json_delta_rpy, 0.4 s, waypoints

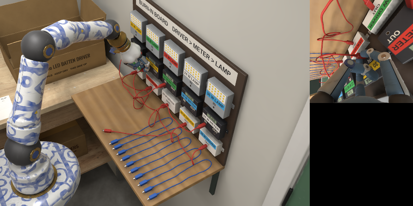R 614 176 159, 51 -9 -85, 86 3 51, 18, tips 0 28 99, 11 -1 142, -12 0 143. Base. Camera 25 -831 1053, 40 61 -68, 85 -53 2

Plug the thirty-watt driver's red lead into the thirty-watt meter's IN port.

{"arm": {"position": {"x": 7.2, "y": -1.5, "z": -0.4}, "rotation": {"roll": 11.9, "pitch": -0.1, "yaw": -0.1}, "grip": 0.02, "thumb": {"thumb_x": 0.0, "thumb_y": -0.1, "thumb_z": 0.1}, "index": {"index_x": -13.7, "index_y": 0.9, "index_z": -5.9}, "middle": {"middle_x": 14.8, "middle_y": 0.3, "middle_z": -6.3}}, "base": {"forward": 0.1, "left": 0.0, "turn_left": 0.0}}
